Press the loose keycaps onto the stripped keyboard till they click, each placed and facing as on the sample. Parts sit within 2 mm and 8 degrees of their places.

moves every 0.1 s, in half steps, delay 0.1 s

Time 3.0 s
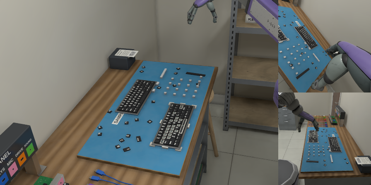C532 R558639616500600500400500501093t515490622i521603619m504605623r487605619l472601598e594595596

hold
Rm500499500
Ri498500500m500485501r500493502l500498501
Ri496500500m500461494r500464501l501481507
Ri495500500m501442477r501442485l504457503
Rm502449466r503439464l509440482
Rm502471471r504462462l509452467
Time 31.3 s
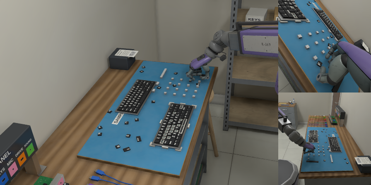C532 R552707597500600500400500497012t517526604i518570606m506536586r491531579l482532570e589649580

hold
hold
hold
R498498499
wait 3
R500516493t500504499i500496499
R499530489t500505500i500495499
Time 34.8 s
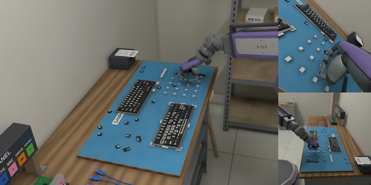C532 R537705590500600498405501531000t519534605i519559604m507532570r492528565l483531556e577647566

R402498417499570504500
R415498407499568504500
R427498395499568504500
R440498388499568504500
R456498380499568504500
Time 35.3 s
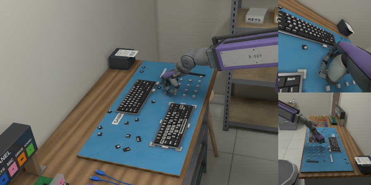C532 R514705569497600497438501579000t519535605i519559604m507532570r492528565l483531556e555647538

R471498374499566504500
R486498368499566504500
R500500369499566504500
R513500369498566503500
R522502376496564502500
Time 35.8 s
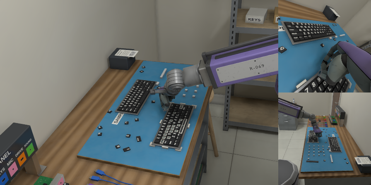C532 R507705539492600500489499599000t519535605i519559604m507532570r492528565l483531556e541647506

R527506390497558500500
R527510410497548500500
R524514433497536500500
R519514456497526500500
R510516480497514498500
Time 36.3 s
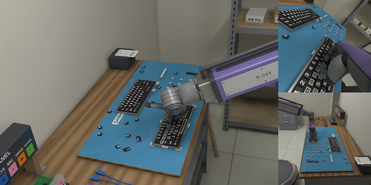C532 R512706514490599504532499595000t519535605i519559604m507532570r492528565l483531556e535649484

R504514495
R502510501
R502506501
Rt498504497r500501498
hold
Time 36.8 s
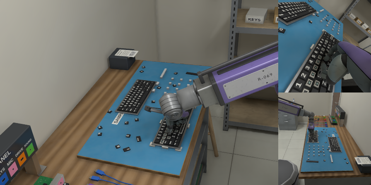C532 R514709511491600504538500593000t519535605i519559604m507532570r492528565l483531556e534651482

hold
hold
hold
R500498503
hold
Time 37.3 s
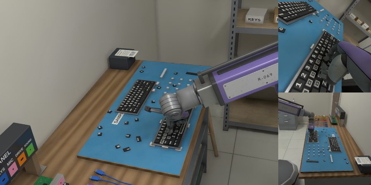C532 R514710511491600504538500593000t517535605i519559604m507532570r492529564l483531556e534651483

hold
R502500501
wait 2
R502500501499500502500t500502498i501496498r500500499
R500500503496500502500t500501500i500499500r500500499
Rt500499500i500501500r499500500
Rr499500500
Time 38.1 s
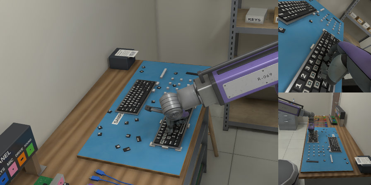C532 R514710511491600502538502593000t517535605i519559605m507532570r492529564l483531556e535651483

R502496501t500498499i500502500r500500499
R500492503t500497500i499504501m500500505r500500503l500500502
R497482520500494500500t500494500i499507501m500502509r500499506l500500508
R490474545500488500500t500493500i499508501m500502509r500502509l500500506
R483476581498480499500m500502506r500502507l500501509
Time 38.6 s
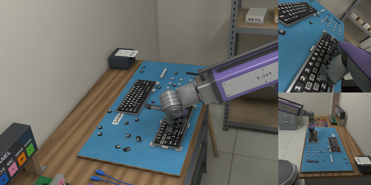C532 R513708513491600502536502593004t517529605i518565605m507533576r492528569l483530561e535650484

R477486609500474497500r500502505
R471494629501470498500m499502507r499501504l500502507
R469498638501468498500l500501502
R468500640501466498500m500501503l500501502
R468500640501466498500m500501502l500500502
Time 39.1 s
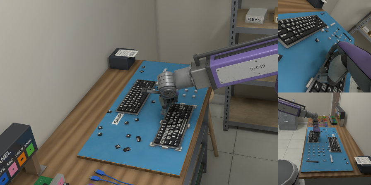C532 R507705541493600498514502599012t517526604i518569606m506535585r491531578l482532569e534647506

R469498642504466498500
R470498641504466498500
R468498640503466500500
R469500642503466500500
R470500641503466500500
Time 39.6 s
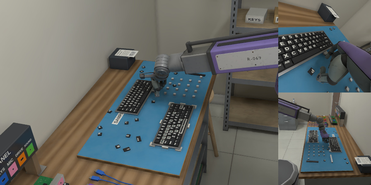C532 R499705575496600497485502599012t517526604i518569606m506536586r491531578l482532570e530647535

R470500641504466498500
R469498642504466498500l500501501
R466498643503466500500
R467498641503466500500
R469500638503468500500
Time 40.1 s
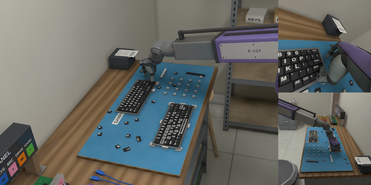C532 R491705609499600498458501591012t517526604i518569606m506536586r491531578l482532570e526648568

R472502625503470500500
R475504607503474500500
R481506581503480500500
R488510559503486500500
R494508531
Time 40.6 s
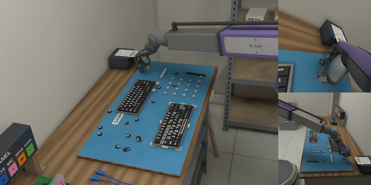C532 R485706635500600499439501579012t517526604i518569606m506536586r491531578l482532570e522650597

R499502512502498501500
hold
hold
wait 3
R500498497
hold
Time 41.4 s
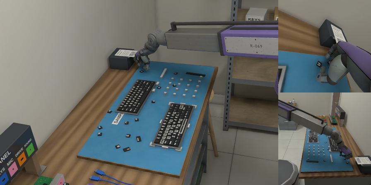C532 R485707638500600500437500578012t517526604i518569606m506536586r491531578l482532570e522651601

hold
hold
R501512496500498500500t500502500i500498500
R498526493500496500500t500505500i500495499
R498530493i500495499
R500522497t500504500i500495499
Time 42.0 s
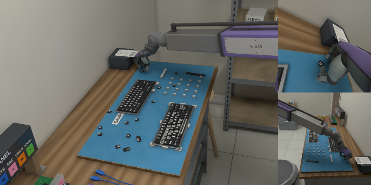C532 R484710637500600500437500577009t517527604i518568606m506536586r491531578l482532570e522653601

R501512498i501495499
Rt500502500i501495499
Rt500502499i500495499
Rt500503499i500496499
Rt500503500i500496500
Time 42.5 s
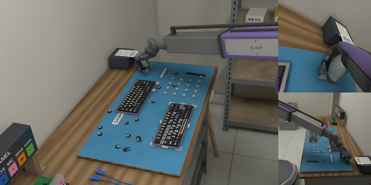C532 R484713637500600500436500577001t517532604i519560604m506536586r491531578l482532570e521656600

Rt500500499i500499500
Rt501502498i501497498m500499497r500499497l501499498
Rt501503498m500498496r501499496l502499496
R500492500t501504498i501496498m500498496r501499496
R500484500t500504498m500498496r500499496l502499496
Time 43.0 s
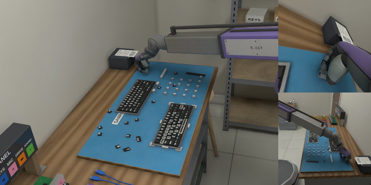C532 R484713637500600500436500577000t518533604i519559603m506535584r491531576l482532568e521656600

R501476498i501495498m501498496r500499496l501499496
R501472498m501499496r500499496l501499496
R501478498i500494497m500499496r500499496l501500496
Rm500499496r500499496l501500497
Rm500499496r500499496l501500497
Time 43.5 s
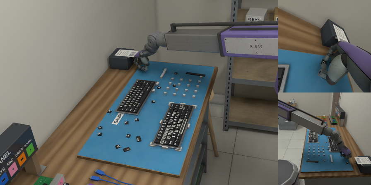C532 R484709637500600500436500577000t518535604i519559604m507533578r492529571l484530562e521652600

Rm500499496r500499496l500500498
hold
R504492488500502500500m500500497r500500496l500501499
R509480469500508500500
R519476436499516502500
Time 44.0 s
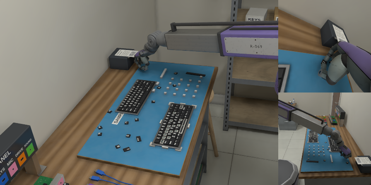C532 R484708636500600500437500578000t518535604i519559604m507532572r492528566l483531558e521652600

R526484404499524502500m500501498r500501498
R533494379499532502500
R537498367499536502500
R538498362498536503500
R538500362498536503500
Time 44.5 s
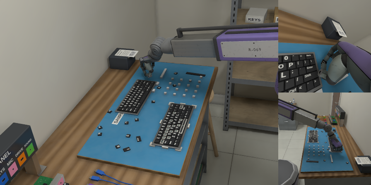C532 R491705610498600499457500590000t518535604i519559604m507532570r492529565l483531557e526649575

R537500360498536503500
R539500358499538502500
R537500360499536502500
R536500361499536502500
R537500360498536503500
